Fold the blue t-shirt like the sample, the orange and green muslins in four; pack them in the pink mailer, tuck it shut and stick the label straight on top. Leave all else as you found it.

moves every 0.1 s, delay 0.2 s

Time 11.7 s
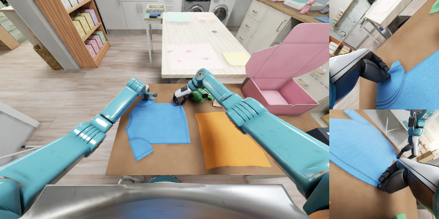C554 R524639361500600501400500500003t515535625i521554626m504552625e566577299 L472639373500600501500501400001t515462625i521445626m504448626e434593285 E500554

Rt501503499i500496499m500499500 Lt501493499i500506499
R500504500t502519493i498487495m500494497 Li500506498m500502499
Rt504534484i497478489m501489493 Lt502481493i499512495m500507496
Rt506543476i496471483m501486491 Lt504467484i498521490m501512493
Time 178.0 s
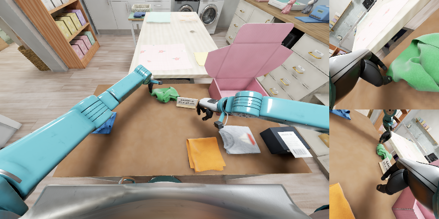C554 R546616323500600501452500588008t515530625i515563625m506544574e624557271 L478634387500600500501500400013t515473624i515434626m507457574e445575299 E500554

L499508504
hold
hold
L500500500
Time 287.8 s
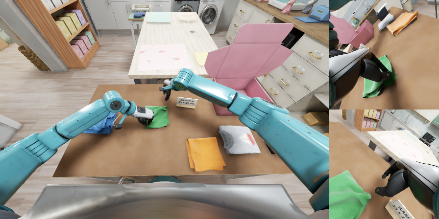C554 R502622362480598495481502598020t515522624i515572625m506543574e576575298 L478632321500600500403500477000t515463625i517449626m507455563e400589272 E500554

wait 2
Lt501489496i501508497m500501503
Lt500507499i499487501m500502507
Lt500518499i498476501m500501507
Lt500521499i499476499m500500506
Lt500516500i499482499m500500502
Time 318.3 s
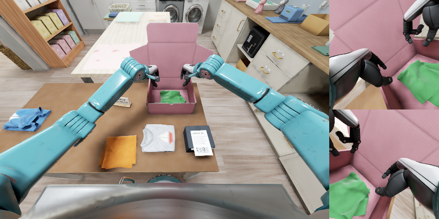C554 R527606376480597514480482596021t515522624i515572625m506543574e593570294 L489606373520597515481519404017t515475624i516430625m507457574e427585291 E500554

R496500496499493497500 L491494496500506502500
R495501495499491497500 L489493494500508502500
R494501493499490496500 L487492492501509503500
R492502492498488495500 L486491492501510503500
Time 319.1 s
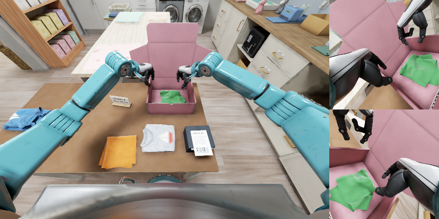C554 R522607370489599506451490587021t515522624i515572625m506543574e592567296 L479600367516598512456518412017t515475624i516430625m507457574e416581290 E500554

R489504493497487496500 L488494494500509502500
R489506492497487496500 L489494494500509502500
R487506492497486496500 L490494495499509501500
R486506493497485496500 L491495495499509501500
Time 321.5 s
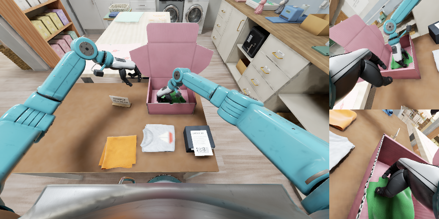C554 R501636357512598486406516529021t515522624i515572625m506543574e557571301 L463593358515599500417512446017t515475624i516430625m507457574e403573288 E500554

R500501500
R501503499
R501505499
R501505499
R500504499
R500503500
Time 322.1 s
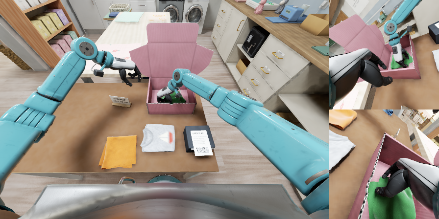C554 R501637356512598485406516529021t515522624i515572625m506543574e557571301 L463593358515599500417512446017t515475624i516430625m507457574e403573288 E500554

R500502500
hold
hold
hold
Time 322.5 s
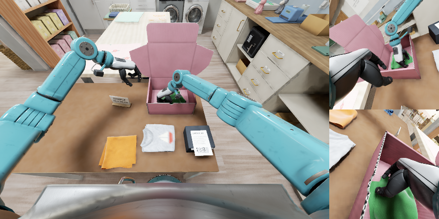C554 R501638356512598486406516529021t515522624i515571625m506543574e557572301 L463593358515599500417512446017t515475624i516430625m507457574e403573288 E500554

R501502499499499500500
R501502499499498500500
R502501498498497500500
R502501496498496500500
R503501495497495500500
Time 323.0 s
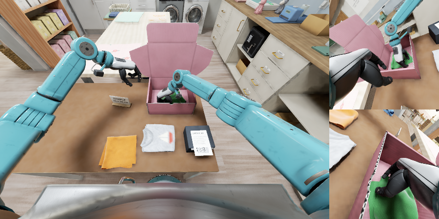C554 R502638356512598485405516527021t515522624i515571625m506543574e556571301 L463593358515599500417512446017t515475624i516430625m507457574e403573288 E500554

R503501494496494500500
R503501495496494500500i500500501
R503500495496494500500
R503500494496493500500
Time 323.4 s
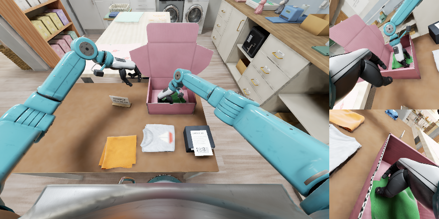C554 R503638354513597481403516519021t515522624i515571625m506543574e554570301 L463593358515599500417512446017t515475624i516430625m507457574e403573288 E500554

R504501494496493500500
R503501494496494501500
R503500495497494501500
R502500496497495500500i500500499
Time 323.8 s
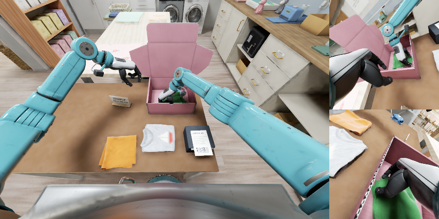C554 R504638352513596477402516509021t515522624i515571626m506543574e548568302 L463593358515599500417512446017t515475624i516430625m507457574e403573288 E500554

R501500496498497500500
R501500496499498500500
R501500498
hold
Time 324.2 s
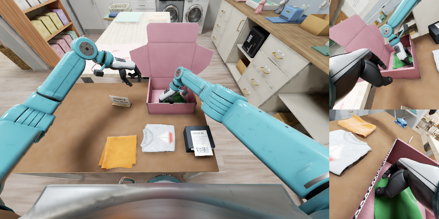C554 R505638350514596475401515503021t515522624i515571625m506544574e544566301 L463593358515599500417512446017t515475624i516430625m507457574e403573288 E500554

hold
hold
hold
Re490494501
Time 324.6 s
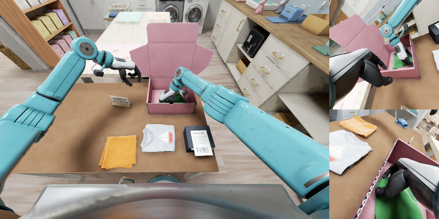C554 R505638350514596476401515503021t515522624i515571625m506544574e545566301 L463593358515599500417512446017t515475624i516430625m507457574e403573288 E500554

hold
hold
hold
hold
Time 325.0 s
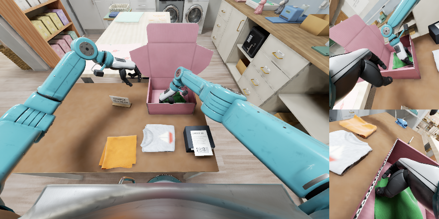C554 R505638350514596476401515503021t515522624i515571625m506544574e542565301 L463593358515599500417512446017t515475624i516430625m507457574e403573288 E500554

hold
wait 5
R499496501
R497491503
R496485504
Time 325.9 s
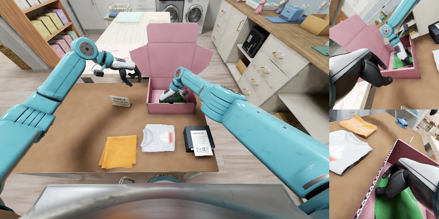C554 R505637350514596475401515503021t515522624i515571625m506544574e542565301 L463593358515599500417512446017t515475624i516430625m507457574e403573288 E500554

R496481505
R499478509501502500500e510480510
R504476510502504500500e530470515
R513474512503510500500e553460518
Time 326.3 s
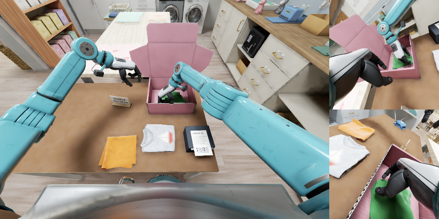C554 R502630352514596477401515502021t515522624i515571625m506544574e542561303 L463593358515599500417512446017t515475624i516430625m507457574e403573288 E500554

R524474510503517500500e571457517
R529476505503521502500e573461509
R522474506506519504500
R517474508507517505500
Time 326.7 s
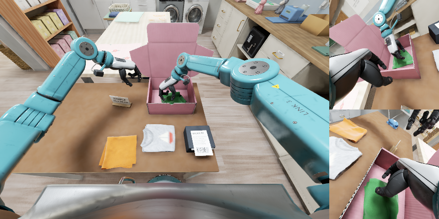C554 R508620356510598481403514520021t515522624i515571625m506544574e564547308 L463593358515599500417512446017t515475624i516430625m507457574e403573288 E500554

R518477508506517504500
R519479507505515504500
R519480507505513503500
R519481507504512502500
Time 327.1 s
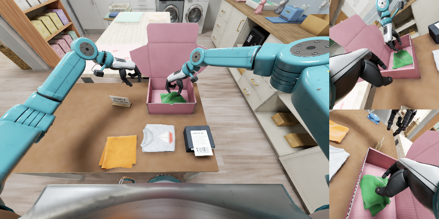C554 R515610360501599489410505544021t515522624i515571625m506544574e581536306 L463593358515599500417512446017t515475624i516430625m507457574e403573288 E500554

R520481506503512502500e518479492
R522482506502512503500e517479491
R524483506502512503500
R525484506502511502500
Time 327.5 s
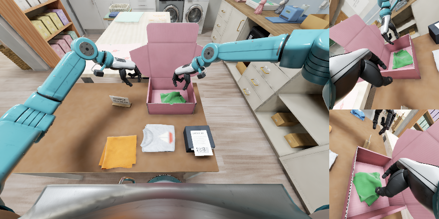C554 R525601363495600495421499561021t515522624i515571625m506544574e589527302 L463593358515599500417512446017t515475624i516430625m507457574e403573288 E500554

R525485506502511502500e519492489
R523487505502510502500e520497489
R521489504501508502500e517498490
R517492503500506501500e511499493
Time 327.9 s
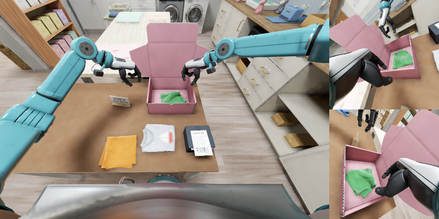C554 R535595366491600499431495572021t515522624i515571625m506544574e597523297 L463593358515599500417512446017t515475624i516430625m507457574e403573288 E500554

R512494503500505500500e508497495
R506498501
R502499500
R500500500500500500500
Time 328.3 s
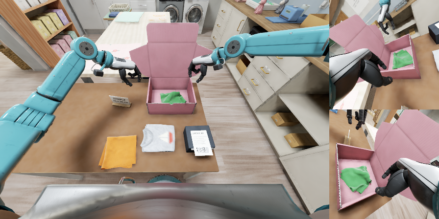C554 R539593367490600500435494576021t515522624i515571625m506544574e601522295 L463593358515599500417512446017t515475624i516430625m507457574e403573288 E500554

R500500500
hold
hold
hold
R501500500
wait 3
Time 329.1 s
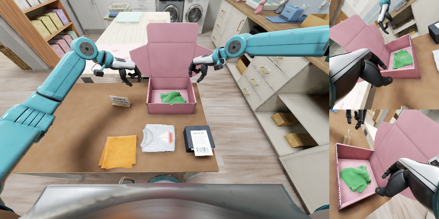C554 R539593366490600500435494576021t515522624i515571625m506544574e601522295 L463593358515599500417512446017t515475624i516430625m507457574e403573288 E500554

R498504502501503500500t500505500i500496500
R495507503501505499500t500510500i500490500
R492511504502508498500t500512500i500489500e487493506
R490514506503512498500t500501500i500498500e481489507
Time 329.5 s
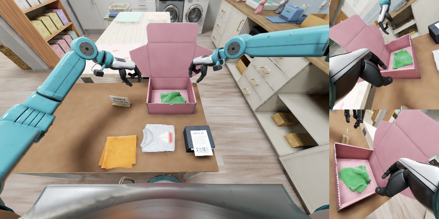C554 R538595367491600501438494578015t515526624i515568625m506544574e599521296 L463593358515599500417512446017t515475624i516430625m507457574e403573288 E500554

R488518506504513499500t501506498i501494498m500500499e475488509
R487519505504513499500t500502500i500496500m499500500e476497511
R487520505504513499500i500497500e488514510 Le500500500
R487522506504513499500t500501501i500499501m500500501e498530508
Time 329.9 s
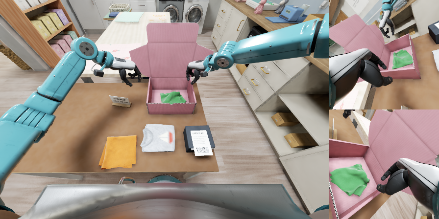C554 R534602369494600507452491587004t516533623i516560624m506544574e590518299 L463593358515599500417512446017t515475624i516430625m507457574e403573288 E500554

R489522506505512500500t500502499i500498499e502538507
R490521505505511500500t501509497i502491497m500500498
R489522503505510500500t500501500i500501500m500500499
R488523501506509500500t500505499i500497499m500500499
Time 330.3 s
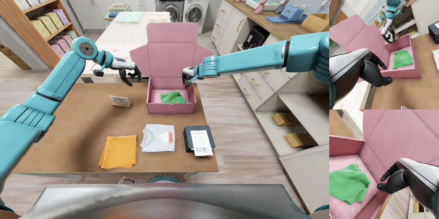C554 R529611372496599513468486594000t516536623i516556624m506544574e589531303 L463593358515599500417512446017t515475624i516430625m507457574e403573288 E500554

R489525500506508500500t501508498i501493498m500500497
R490525500505507500500t501513495i502487495
R491524501504506500500t501510496i502490496m500500497
R492524500504505500500t499494502i499506502m500500502
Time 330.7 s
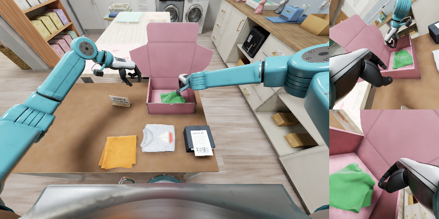C554 R524621372499598521480479596000t516541622i517552623m506544571e585543305 L463593358515599500417512446017t515475624i516430625m507457574e403573288 E500554

R495522501e488517501
R498520501501501500500t499494502i499507502
R499517502501501500500m500500502
R500517503
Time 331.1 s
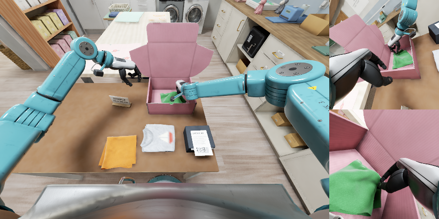C554 R522630373500597524484476596000t515536624i516557625m506544573e580551305 L463593358515599500417512446017t515475624i516430625m507457574e403573288 E500554

R500512505i500500501
R500507505
R500502506502499500500i500499500
R501501508503500500500
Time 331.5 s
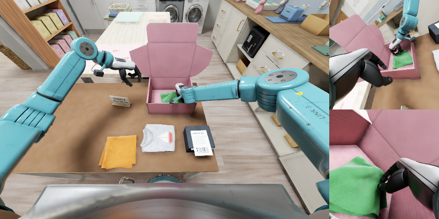C554 R522635375500597525485475596001t515535624i516559626m506544574e577556305 L463593358515599500417512446017t515475624i516430625m507457574e403573288 E500554

R501501509504500500500
R501500510505500500500
R501500510505500500500
R501501510505500500500
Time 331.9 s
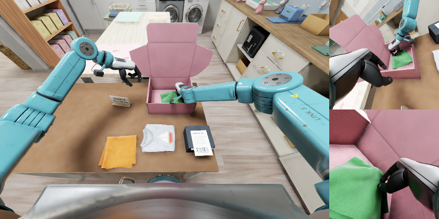C554 R523636379500595531485469594000t515535624i516558625m506544574e576558304 L463593358515599500417512446017t515475624i516430625m507457574e403573288 E500554

R501500510506500500500
R501500509505500500500
R501501508505500500500e495504500
R501501508504500500500
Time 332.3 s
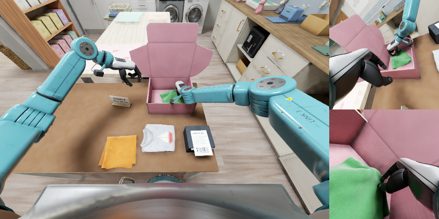C554 R523636383500593537485463592000t515535624i516558625m506544574e575561304 L463593358515599500417512446017t515475624i516430625m507457574e403573288 E500554

R501501508504500500500
R501501507504500500500
R500501506504500500500
R500501505503500500500
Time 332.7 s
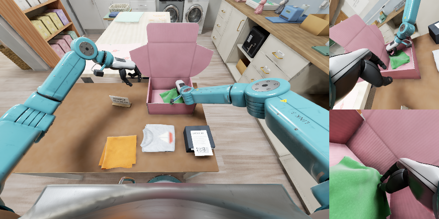C554 R523636386500590543485458589000t515535624i516558625m506544574e573563304 L463593358515599500417512446017t515475624i516430625m507457574e403573288 E500554

R500501504502500500500
R501501503502500500500
hold
R500500501
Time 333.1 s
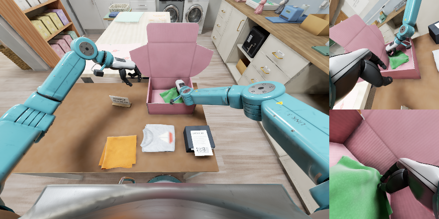C554 R523636388500589546485454588000t515535624i516558625m506544574e572565303 L463593358515599500417512446017t515475624i516430625m507457574e403573288 E500554

hold
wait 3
R500497498
R500493496
R501488494
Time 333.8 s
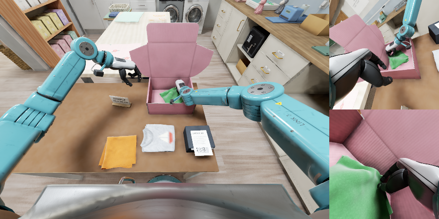C554 R523636389500589546485454588000t515535624i516558625m506544574e572565303 L463593358515599500417512446017t515475624i516430625m507457574e403573288 E500554

R501485492
R501481491
R500479489499500500500e513481502
R501477489497499500500e514477502
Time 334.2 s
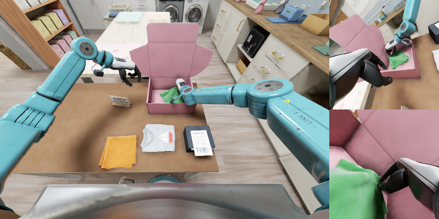C554 R524631386500589546485454588001t515535624i516558625m506544574e577560304 L463593358515599500417512446017t515475624i516430625m507457574e403573288 E500554

R501478489495498501500e515477501
R503478489494497501500e516477500
R503478489493497501500e515475499
R503477490491496502500e513472499
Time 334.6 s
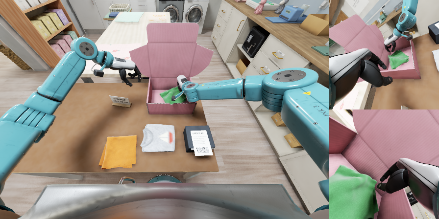C554 R524621381498591542483458589001t515535624i516558625m506544574e584551304 L463593358515599500417512446017t515475624i516430625m507457574e403573288 E500554

R503478490490495502500
R503479491490495502500
R503482492490496502500
R502486495492497502500
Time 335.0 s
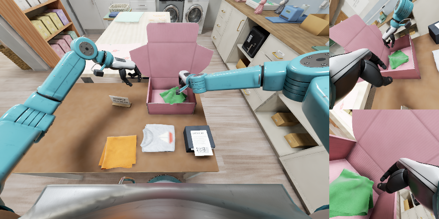C554 R525611375493596529478470593001t515535624i516558625m506544574e589539303 L463593358515599500417512446017t515475624i516430625m507457574e403573288 E500554

R501491496494497502500
R501496498
hold
hold
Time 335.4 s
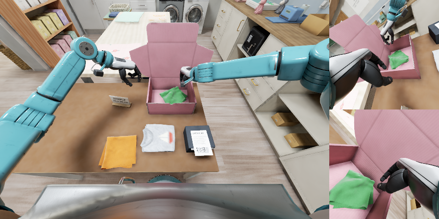C554 R526607373490597520475478594001t515535624i516558625m506544574e591533302 L463593358515599500417512446017t515475624i516430625m507457574e403573288 E500554

R500503502498499498500t500497500i499504500
R500507504497497496500t500492500i499509500
R499511507495494494500t500492500i499509500
R499515509494492493500t500494500e481501507
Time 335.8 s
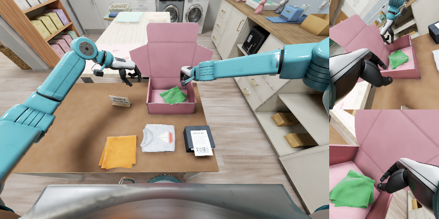C554 R526608374492598517473481594005t515533624i516561625m506544574e589533303 L463593358515599500417512446017t515475624i516430625m507457574e403573288 E500554

R499517511493492492500e480508507
R500521510492491492500e480515507
R499522509493491493500e482520505
R500522507494493494500e485525504
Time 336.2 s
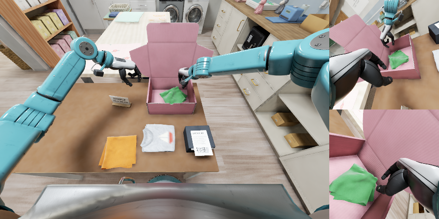C554 R526616378502600507460494591013t515527624i515567625m506544574e580535306 L463593358515599500417512446017t515475624i516430625m507457574e403573288 E500554

R501523505495495496500
R501524503497496497500
R501523502
R502522501
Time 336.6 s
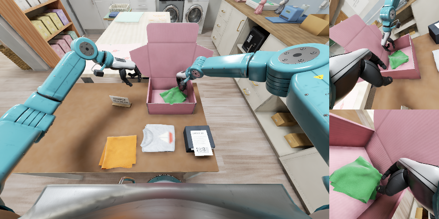C554 R526624380507600500453504588014t515527624i515567625m506544574e574546307 L463593358515599500417512446017t515475624i516430625m507457574e403573288 E500554

R502521500
R501519500
R501514500
R501510500
